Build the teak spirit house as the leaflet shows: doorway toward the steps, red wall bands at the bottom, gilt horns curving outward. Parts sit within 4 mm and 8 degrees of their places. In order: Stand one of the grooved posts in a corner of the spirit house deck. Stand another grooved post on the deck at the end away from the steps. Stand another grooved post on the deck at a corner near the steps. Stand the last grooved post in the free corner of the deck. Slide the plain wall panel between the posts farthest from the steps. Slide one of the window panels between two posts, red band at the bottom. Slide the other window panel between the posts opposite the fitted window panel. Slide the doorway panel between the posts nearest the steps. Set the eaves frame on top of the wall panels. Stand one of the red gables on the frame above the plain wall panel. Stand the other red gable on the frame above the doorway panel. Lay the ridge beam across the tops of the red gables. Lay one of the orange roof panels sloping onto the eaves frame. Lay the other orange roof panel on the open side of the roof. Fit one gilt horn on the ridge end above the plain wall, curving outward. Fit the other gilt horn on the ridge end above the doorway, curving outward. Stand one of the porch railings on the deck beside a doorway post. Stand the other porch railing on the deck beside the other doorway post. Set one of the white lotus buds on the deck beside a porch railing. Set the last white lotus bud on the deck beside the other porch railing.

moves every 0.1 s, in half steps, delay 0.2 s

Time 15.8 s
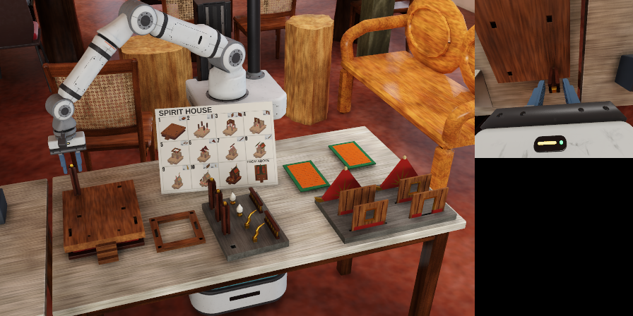C531 R359733626500600500404500472035e421620673

R541452487
R567478477
R591498467
R603506463500498500500
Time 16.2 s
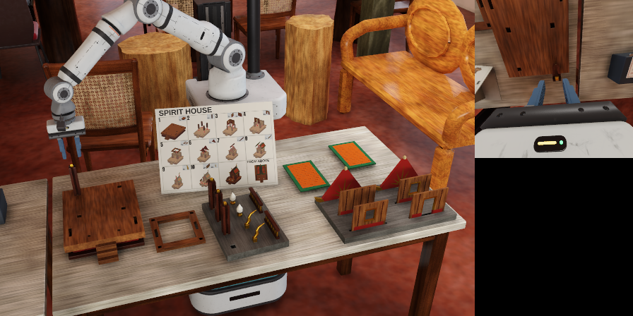C531 R365721624500600500404500472035e427612674

R607508463
R607508463
R607508463499498498500
R609508462
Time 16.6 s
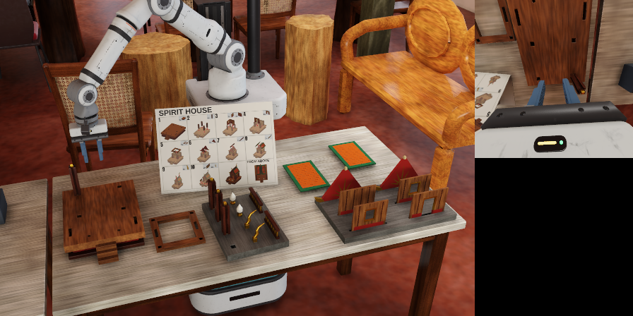C531 R386722617499600500404499471035e438606670

R609508462
R607508463
R607508463
R607508463500498500500
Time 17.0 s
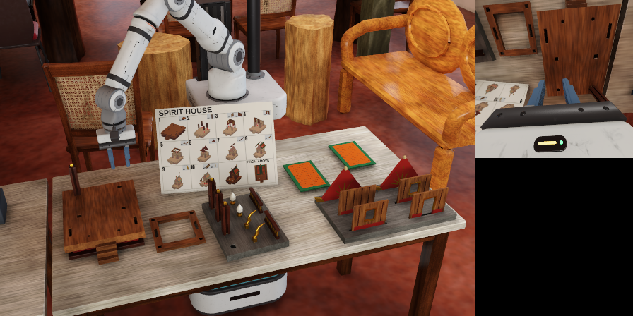C531 R409724608500600500404500471035e449603666

R607508463
R607508463499498498500
R607508463
R607508463
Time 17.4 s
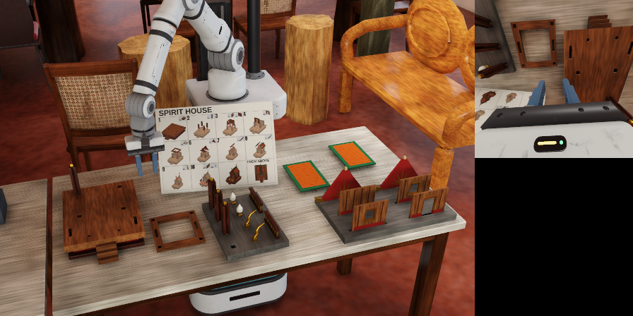C531 R431726600499600500405499470035e461602661

R609508462
R609508462500498500509
R607508463
R607508463501498497500
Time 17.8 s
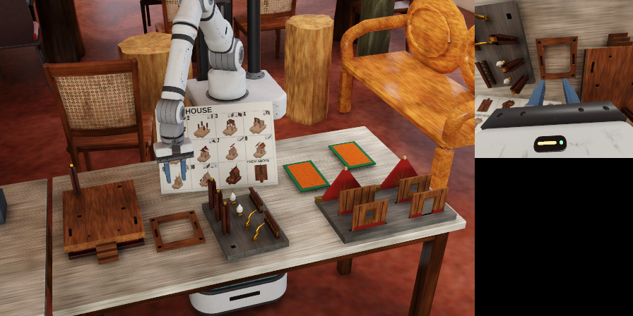C531 R454728592499600500405499469035e472604656

R605510464
R597516466499498498500
R574524473
R548532483
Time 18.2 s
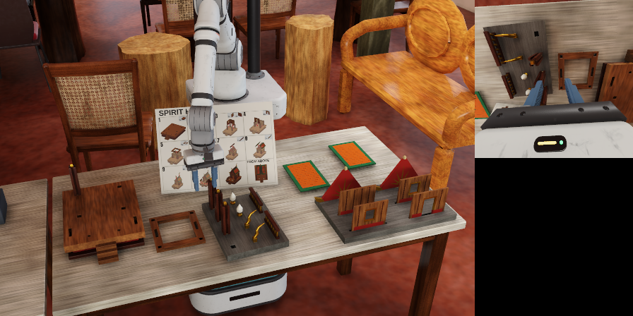C531 R476730584500600500405500468044e483607651

R520522491
hold
hold
hold
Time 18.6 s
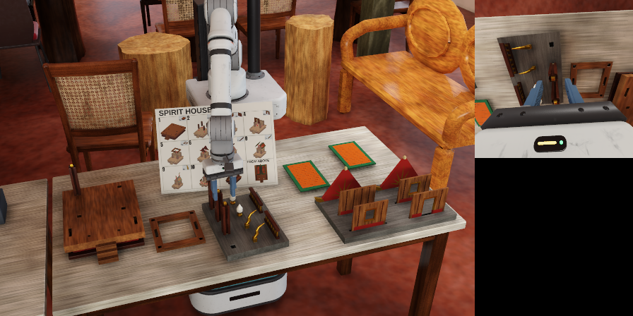C531 R484735581500600500405500468044e486611648

R500500500
hold
hold
R500518500
R502540499
